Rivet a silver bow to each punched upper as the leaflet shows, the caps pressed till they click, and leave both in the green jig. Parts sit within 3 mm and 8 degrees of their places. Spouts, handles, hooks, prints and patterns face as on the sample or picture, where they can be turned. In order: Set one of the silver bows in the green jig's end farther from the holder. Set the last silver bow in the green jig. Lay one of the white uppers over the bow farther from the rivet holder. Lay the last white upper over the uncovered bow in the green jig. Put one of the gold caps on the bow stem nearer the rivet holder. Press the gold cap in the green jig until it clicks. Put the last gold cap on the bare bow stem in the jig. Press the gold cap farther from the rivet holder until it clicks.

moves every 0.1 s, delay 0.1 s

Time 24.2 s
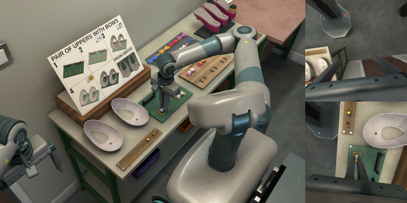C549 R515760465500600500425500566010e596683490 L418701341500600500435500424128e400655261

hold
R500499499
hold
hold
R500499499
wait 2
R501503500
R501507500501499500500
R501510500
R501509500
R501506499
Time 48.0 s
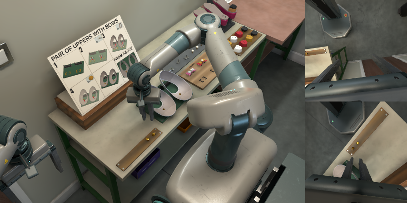C549 R496749440510599503402510519022e556668489 L418701341500600500435500424128e400655261

R500504476500523505500
R501503476500523504500
R501503477500522504500
R500503480500520504500
R500504484500518504500
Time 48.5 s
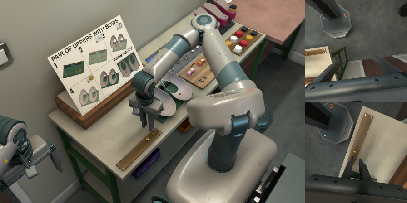C549 R496751428504600501416503554022e551669488 L418701341500600500435500424128e400655261

R500510488500513503500
R501516491
R501519495
R502517497
R501511499
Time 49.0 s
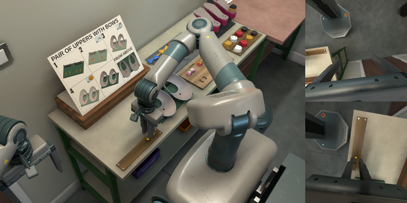C549 R496756424501600501424500565022e549673488 L418701341500600500435500424128e400655261

hold
hold
hold
R501504499500500501500e500502500
R500509499e500504501
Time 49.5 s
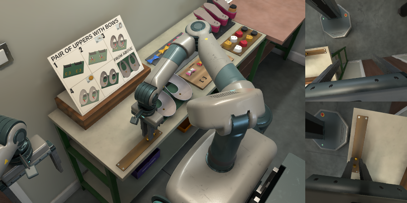C549 R496759424500600500424500565022e548675488 L418701341500600500435500424128e400655261

R500512499
R501511499
R501508499
hold
hold
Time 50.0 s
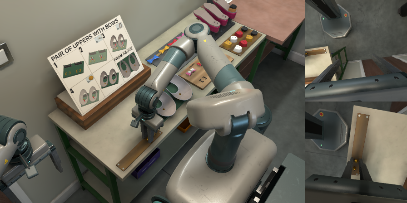C549 R496764424500600500424500565022e548678488 L418701341500600500435500424128e400655261

hold
R501500500500501500487
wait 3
R501499500500500500495
hold
hold
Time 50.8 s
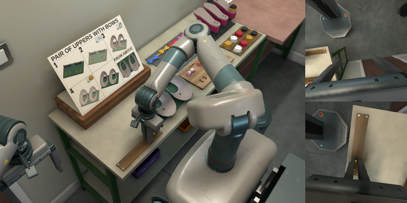C549 R496764424500600500425500566013e548678488 L418701341500600500435500424128e400655261

R501494500
R501487500
R501474500
R502464500
R504461505e511472501
R506465511
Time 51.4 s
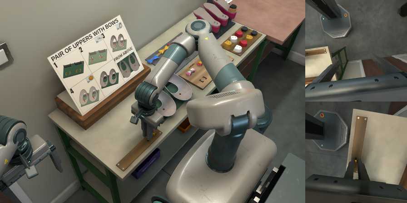C549 R496755424500600500425500566013e550671488 L418701341500600500435500424128e400655261

R512476524
R517487536
R523496547
R525499553
R527501556e564507505
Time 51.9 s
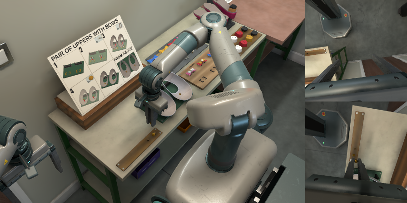C549 R501747435500600500425500566013e564668490 L418701341500600500435500424128e400655261

R527501556e560504501
R525501553
R522501547
R517504535
R512507524
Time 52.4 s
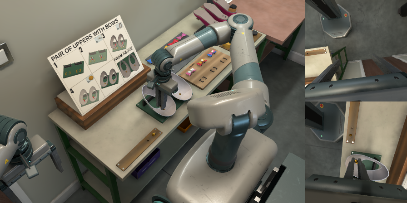C549 R511748458500600500425500566013e590670491 L418701341500600500435500424128e400655261

R506511512
R503513505
R501510500
R501506499
hold
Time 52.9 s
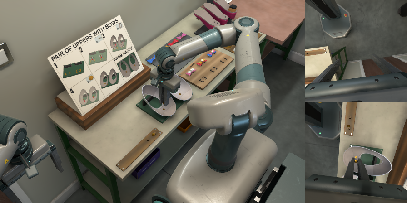C549 R514752465500600500425500566013e595673490 L418701341500600500435500424128e400655261

hold
hold
hold
hold
R500499499
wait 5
R500503499
R500509499
